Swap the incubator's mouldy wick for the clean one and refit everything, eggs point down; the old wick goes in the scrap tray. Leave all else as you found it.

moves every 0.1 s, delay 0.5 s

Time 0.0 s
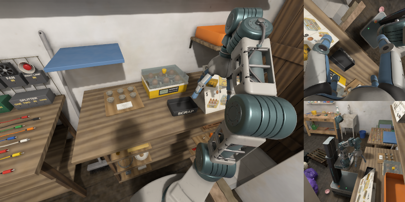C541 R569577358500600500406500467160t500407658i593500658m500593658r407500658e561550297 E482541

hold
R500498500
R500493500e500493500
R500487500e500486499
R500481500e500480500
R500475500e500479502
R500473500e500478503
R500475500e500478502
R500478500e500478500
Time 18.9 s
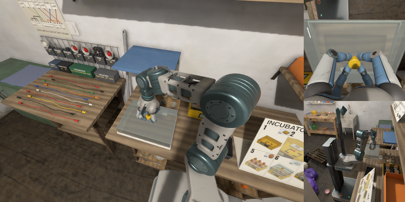C548 R494637344500600500452500588027t500477655i523500656m500523656r477500655e545548297 E518548

R495518500
R499511500500500500500
hold
hold
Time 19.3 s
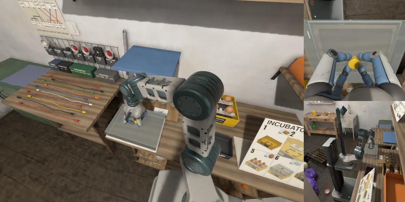C548 R478647344500600500452501588027t500477655i523500656m500523656r477500655e531551303 E518548

R501502500t500513494i474500486m500476487r524500487
Rt500505498i491500496m500491496r509500496
Rt500499500i501500500m500501500r499500500
Rt500497500i503500500m500503500r497500500
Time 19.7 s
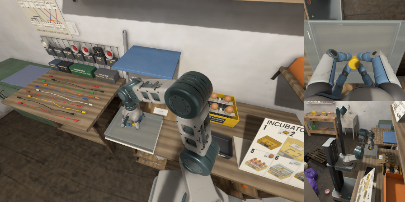C548 R475653344500600500452500588027t500477655i523500656m500523656r477500655e525553305 E518548

Rt500496500i504500500m500504500r496500500
hold
Rt500499500i502500500
R500500500
R500499500
R500493500
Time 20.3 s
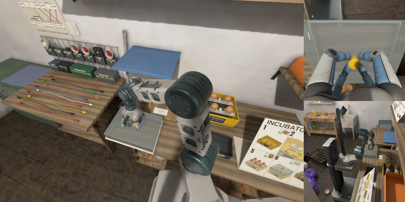C548 R475653344500600500452500588032t500475655i526500656m500526656r475500656e525553305 E518548

R500485500t500499500i502500500m500501500r499500500
R500476500t500497501i503500501m500503501r497500501
R503471501t500491501i509500501m500509501r491500501
R519472505t500490502i509500502m500509502r491500502
R537477509i507500501r492500501
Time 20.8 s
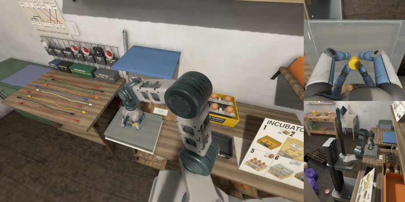C548 R475653344500600500452501588036t500473655i528500656m500528656r472500656e525553305 E518548

R550486511m500504501
R554494511i502500500m500502500
R554497512
R555497512
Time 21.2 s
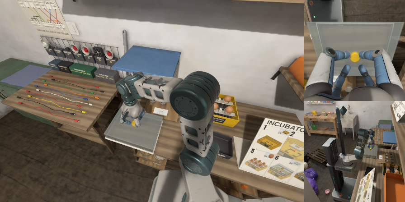C548 R476643344500600500452500588047t500467656i533500657m500533657r467500656e529551303 E518548

R556497511
R556497510
R555497510
R555497510
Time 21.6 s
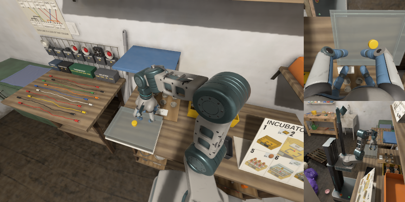C548 R497637349500600500452500588057t500462657i538500658m500538658r462500657e542549299 E518548

R555497510
R555497511
R555497512
R555497512
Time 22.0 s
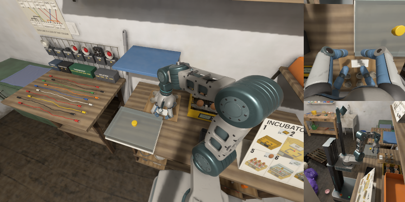C548 R520636354500600500452500588057t500462657i538500658m500538657r462500657e554548296 E518548

R554497512
R554497513
R554498514
R554497516
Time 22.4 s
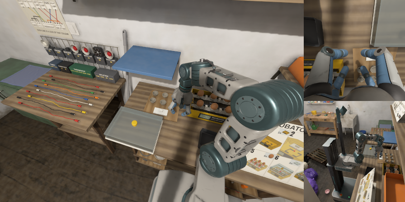C548 R544635359500600500452500588057t500462657i538500658m500538657r462500657e563548294 E518548

R554497517
R553497518
R552498519
R548498519
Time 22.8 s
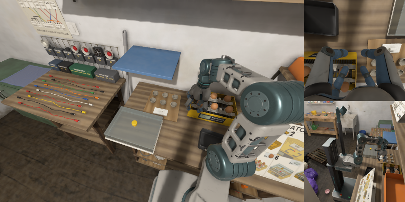C548 R567634365500600499452501588057t500462657i538500658m500538657r462500657e571548295 E518548

R539498516
R527498512
R514499506
hold
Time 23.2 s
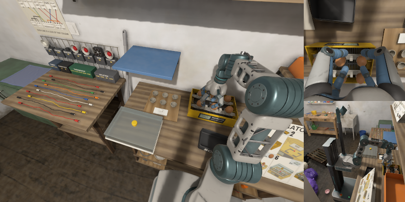C548 R589632372500600499452501588057t500462657i538500658m500538657r462500657e578551302 E518548

hold
hold
hold
hold
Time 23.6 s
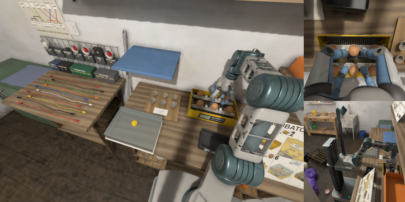C548 R604632379500600499452501588057t500462657i538500658m500538657r462500657e585555310 E518548

hold
R499500501
hold
hold
hold
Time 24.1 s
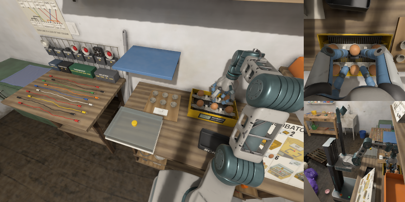C548 R605632379500600500452500588057t500462657i538500658m500538657r462500657e585555310 E518548

R498504494500501500500
R496509488
R496519490
R498528496e506503500
R500534500500500501500e508506506
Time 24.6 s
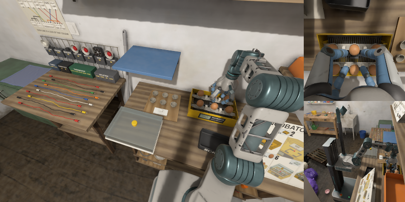C548 R604632379500600500452500588057t500462657i538500658m500538657r462500657e585555311 E518548

R501533500t500503500i496500500m500496500r504500500
R500528500t500504499i494500498m500494498r506500498
R500521500t500503500i497500500m500497500r503500500
R500512500t500505499i493500498m500493498r507500498
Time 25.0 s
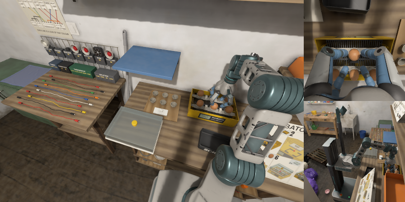C548 R603637376500600500453500588057t500462657i538500658m500538657r462500657e585554308 E518548

Rt500499501i501500501m500501501r498500501
Rt500505499i492500498m500493498r507500498
Rt500503500i498500501m500498501r502500501
Rt500504500i497500501m500497501
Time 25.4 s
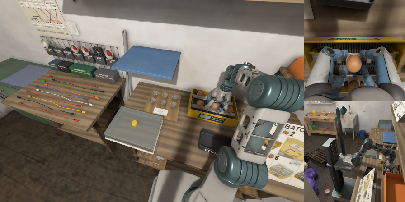C548 R603651376500600499453500588051t500465657i535500657m500535657r465500657e587556311 E518548

Rt500498500i503500501m500498501r496500501
Rt500498500m500496500
Rm500499500
Rt500506498i490500497m500493497r509500497
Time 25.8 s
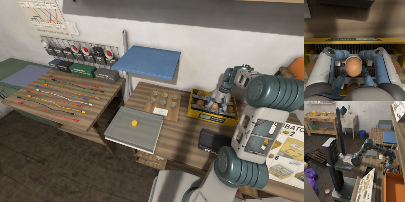C548 R603653376500600500453500588044t500468657i531500656m500531656r468500656e587557312 E518548

Rt500512496i481500493m500485493r519500494
Rt500516494i476500490m500478489r525500490
R501496500i479500491r520500492
R501479500
R497463499
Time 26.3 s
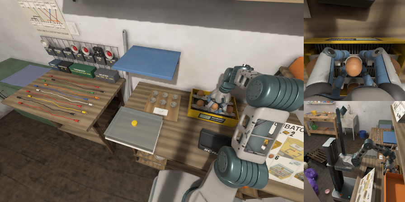C548 R603652376500600500453500588042t500467657i532500657m500529657r466500657e587557312 E518548

R481463493
R463474488
R452487484
R448494483
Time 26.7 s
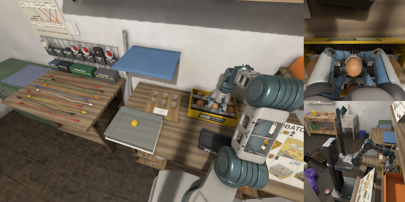C548 R603652376500600500453500588038t500470656i528500656m500527656r471500656e587557312 E518548

R448498483
R448498483
R448498483
R448498482
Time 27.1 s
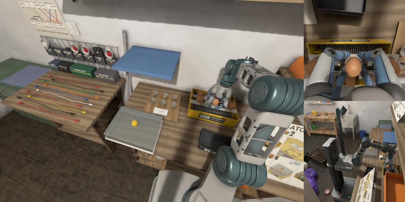C548 R596639373500600500453500588038t500470656i527500656m500527656r471500656e583553305 E518548

R447499482
R447499483
R448498483
R449498483
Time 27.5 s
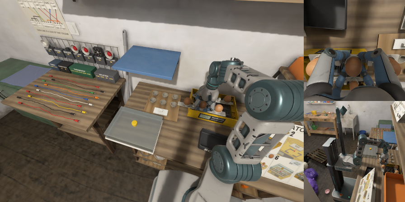C548 R574638366500600500453500588038t500470656i527500656m500527656r471500656e574549297 E518548

R448498483
R448498483
R448498483i480501491m500480491r520501491
R448498483
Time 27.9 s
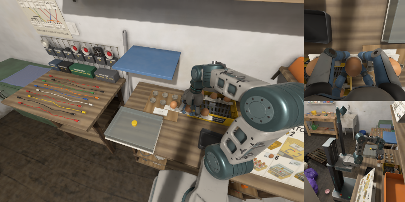C548 R552637358500600500453500588038t500470656i527500656m500527656r471500656e568547292 E518548

R448498483
R448499483
R448499483
R448498483
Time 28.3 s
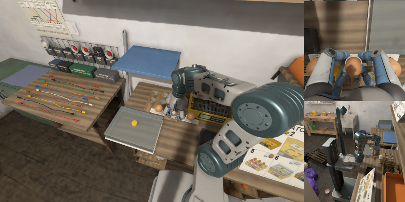C548 R530637350500600500453500588038t500470656i527500656m500527656r471500656e562547290 E518548

R449498483
R449498483
R454500484
R461503486i480501491r520501491
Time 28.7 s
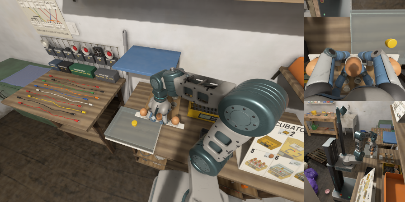C548 R508637343500600500453500588038t500470656i527500656m500527656r471500656e553547292 E518548

R469508490i480501491r520501491
R476512493i480501491r520501491
R487519496i480501491r520501491
R496524498i480501491r520501491
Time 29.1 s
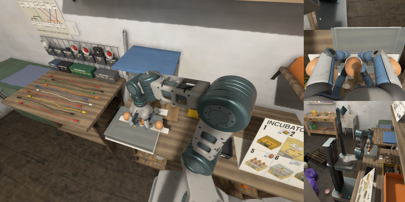C548 R486636335500600500453500588038t500470656i527500656m500527656r471500656e541548294 E518548

R500525499i480502491r520502491
R500521500i480502491r520502491
R500512500i480502491r520502491
R501504500i480502490r520502491
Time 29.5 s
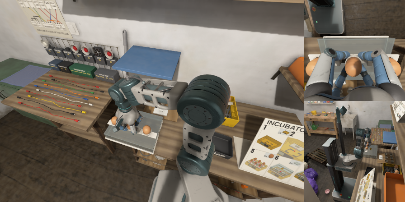C548 R472640330500600500453500588038t500470656i527500656m500527656r471500656e530549296 E518548

Ri480502490r520502491
Ri480502490r520502491
R500500500t500510496i484501493m500485494r515501494
Rt500503499i495500498m500495498r505500498
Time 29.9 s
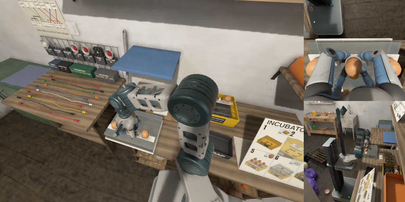C548 R471650330500600500453500588038t500470656i527500656m500527656r471500656e526550298 E518548

Rt500499500i501500500m500501500r499500500
Rt500497500i503500500m500503500r497500500
Rt500495500i505500500m500505500r495500500
Rt500492500i510500500m500511500r491500500
Rt500494501i509500501r493500501
Ri506500501m500507501
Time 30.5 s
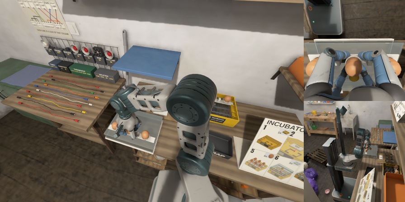C548 R471651330500600500453500588041t500469657i529500656m500528657r469500656e525550298 E518548

R500499500
R500493500
R500485500
R500475500
R500468500
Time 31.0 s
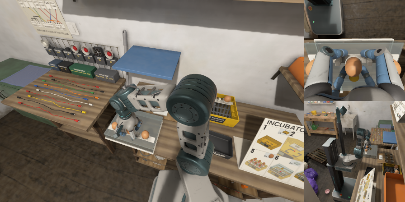C548 R471651330500600500453500588058t500461657i538500657m500538657r462500657e525550298 E518548

R501463499
R504462501t500501500i499500500m500498500r501500500
R519469506m500499500e521498497
R536479512500500499500m500499500
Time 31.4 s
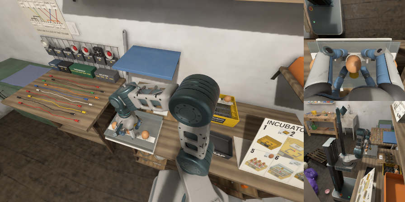C548 R471647330500600500453500588060t500461657i539500657m500540658r461500657e527550298 E518548

R549490516
R552498517501500499500
R553502518
R554501519
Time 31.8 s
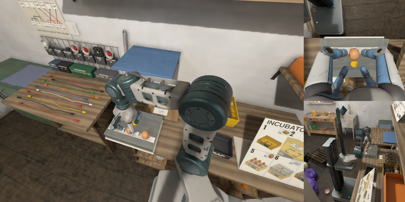C548 R472631330499600500453499588059t500461657i539500657m500539658r461500657e532548295 E518548

R554501520
R552502520501500499500
R552502521
R552501522
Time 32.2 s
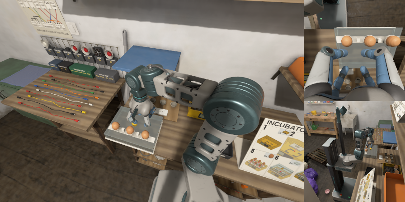C548 R492628337500600501453499588058t500462657i538500657m500539658r462500657e545547292 E518548

R552501523501501499500
R551501523
R551501523
R551501524501500499500
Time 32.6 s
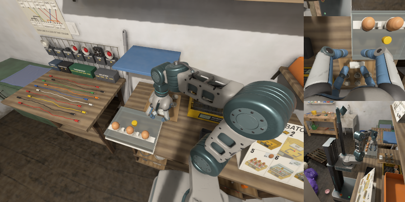C548 R514629346500600502452498588058t500462657i538500657m500539658r462500657e556547290 E518548

R550502525
R549502526
R549502526502500499500
R550502526
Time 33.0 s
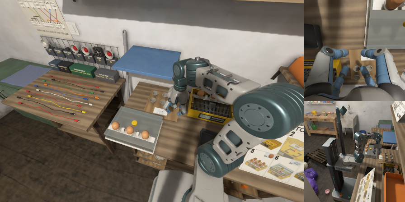C548 R536629356501600502453498588058t500462657i538500657m500539658r462500657e563547290 E518548

R549501527
R549501529
R548501529
R548501529502501499500
